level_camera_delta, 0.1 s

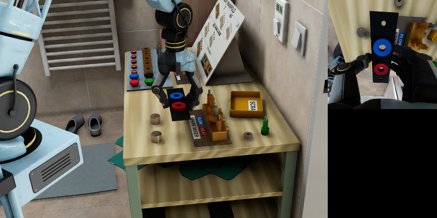R 10 619 1196, 0 100 1, 100 0 7, 51, tips 0 -39 176, 30 35 178, 0 35 178, -30 35 178. Camera 724, -3 47 88, 100 6 0

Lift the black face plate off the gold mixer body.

R454533496500500500485t500515497i500492498m500490498r500492498
